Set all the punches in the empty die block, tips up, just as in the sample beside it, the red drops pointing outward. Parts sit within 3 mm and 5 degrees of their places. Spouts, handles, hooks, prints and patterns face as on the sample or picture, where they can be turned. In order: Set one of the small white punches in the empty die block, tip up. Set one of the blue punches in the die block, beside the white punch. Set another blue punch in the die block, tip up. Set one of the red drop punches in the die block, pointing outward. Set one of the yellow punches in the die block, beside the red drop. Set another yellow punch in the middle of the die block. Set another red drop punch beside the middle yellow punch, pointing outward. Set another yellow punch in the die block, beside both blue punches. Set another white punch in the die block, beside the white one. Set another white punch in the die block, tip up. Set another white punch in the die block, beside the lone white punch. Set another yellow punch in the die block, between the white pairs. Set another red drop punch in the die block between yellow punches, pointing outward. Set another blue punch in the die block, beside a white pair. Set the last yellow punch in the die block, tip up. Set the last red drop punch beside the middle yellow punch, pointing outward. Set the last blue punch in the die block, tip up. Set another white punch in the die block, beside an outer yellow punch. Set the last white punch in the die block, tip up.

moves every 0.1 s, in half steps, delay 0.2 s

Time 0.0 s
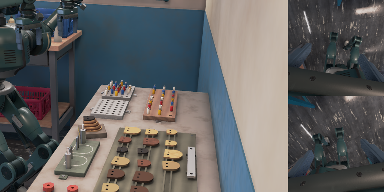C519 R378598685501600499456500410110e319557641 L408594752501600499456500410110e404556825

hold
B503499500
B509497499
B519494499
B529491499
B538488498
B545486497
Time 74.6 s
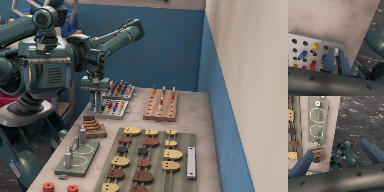C519 R430598547500600499404500471110e364575557 L458647634500600500400500510010e493576698

hold
L500496500
L500480500
L502460500
L507454507e496478520
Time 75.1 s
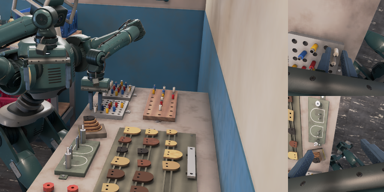C519 R430598547500600499404500471110e364575557 L458647634500600500400500510024e493576698

L516456514e499478528
L535468530e510490546
L553482547e520502565
L567494563e522510581
L574500570e521516589
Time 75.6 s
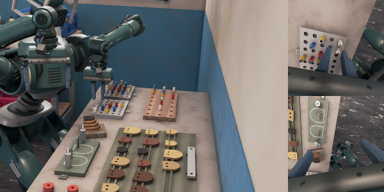C519 R430598546500600499404500471110e364575557 L462637638500600500401500510024e493572705

L576500572e519520591
L578500572e513522590
L578502572e505524587
L578502570e500524581
L578500570500500500500e496524578
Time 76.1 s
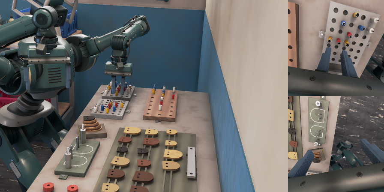C519 R430598547500600499404500471110e364575557 L482636656500600500400500510024e499577729

L578500570e493526574
L578500572e490526567
L578500572e486524561
L578500570
L578500570
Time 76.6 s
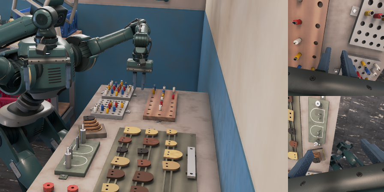C519 R430598547500600499404500471110e364575557 L504636675499600500400500510024e498584750

L578502570
L578502570500500498500
L578500572e489512527
L578500570e489506521
L571502563
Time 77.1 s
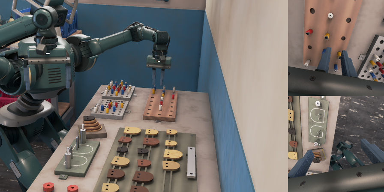C519 R430598547500600499404500471110e364575557 L527636696500600500400500510024e494591764

L560508554
L542512537
L525512523
L513508510
hold
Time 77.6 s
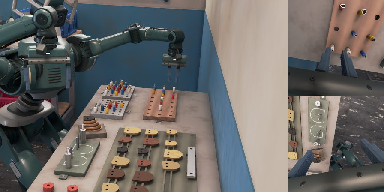C519 R430598547500600499404500471110e364575557 L542638710499600500400499510024e494593766

hold
hold
hold
L498516500
L498532500
L500536500
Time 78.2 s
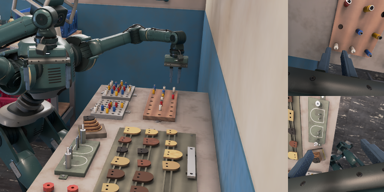C519 R430598547500600499404500471110e364575557 L544639711500600500400500510024e494594766

L500530500
L498520500
L498512500
L500506500
hold
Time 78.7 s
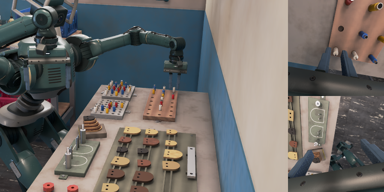C519 R430598547500600499404500471110e364575557 L544646711500600500400500510024e494596767

hold
L500500500500500500483
hold
hold
hold
hold
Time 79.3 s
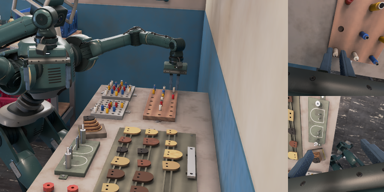C519 R430598547500600499404500471110e364575557 L544647711500600500400500510013e494597767

hold
L500496500
L500484500
L500468500e499482496
L494452497
L483442492
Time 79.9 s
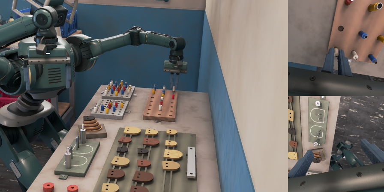C519 R430598547500600499404500471110e364575557 L544645711500600500400500510010e494596767

L464446481
L445458471
L424478460
L407494454
L401500452e496488500
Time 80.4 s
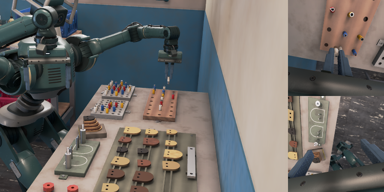C519 R430598547500600499404500471110e364575557 L534632706501600500400501510010e492592767

L399500449e499484496
L401500450e501482490
L399502449500500502500
L399502449
L399500449
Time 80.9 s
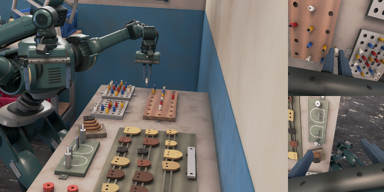C519 R430598547500600499404500471110e364575557 L507632693501600500400501510010e492588766

L399500449
L401500450500500502500e511460445
L401500450e508454436
L403502452e505454428
L415508457
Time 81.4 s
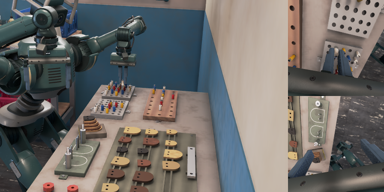C519 R430598547500600499404500471110e364575557 L481632680501600500400501510010e494581755

L434516466
L457530476
L473544487
L489542493
L496532498
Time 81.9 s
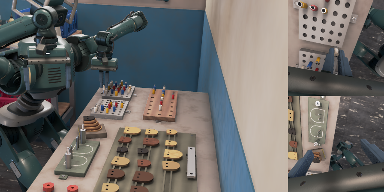C519 R430598546500600499404500471110e364575557 L462637672500600500400500510010e496572738

L500518500
hold
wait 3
L502502498
L502504498
L500508500
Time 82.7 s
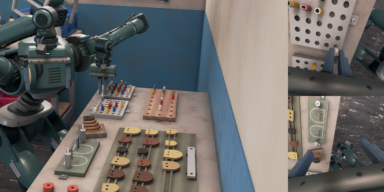C519 R430598547500600499404500471110e364575557 L461643671500600500400500510010e497575735

L500508500
L500510500e498498498
L500510500
L500508500
L500508500
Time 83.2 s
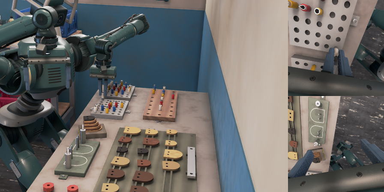C519 R430598547500600499404500471110e364575557 L462645671500600500400500510010e498575735

L500508500
L500506500
hold
hold
hold
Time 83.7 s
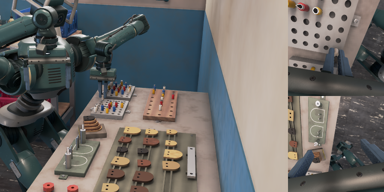C519 R430598547500600499404500471110e364575557 L462647671500600500400500510010e498576734

L500500500500500500514
hold
hold
hold
L500490500
L500470500
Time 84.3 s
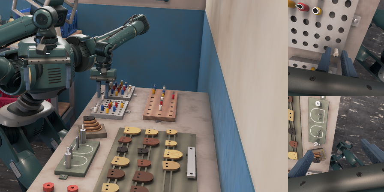C519 R430598547500600499404500471110e364575557 L462647671500600500400500510024e498576734

L504456502
L513454508
L530462518
L551476530
L570488541e491526571
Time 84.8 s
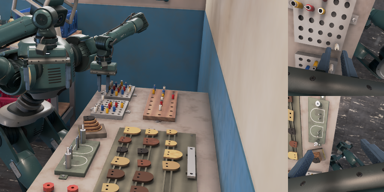C519 R430598546500600499404500471110e364575557 L463639672500600500401500510024e496574738

L585496549e488534577
L590500553e486540577
L592502556e485542569
L592502556e483538558
L592502556e482532550
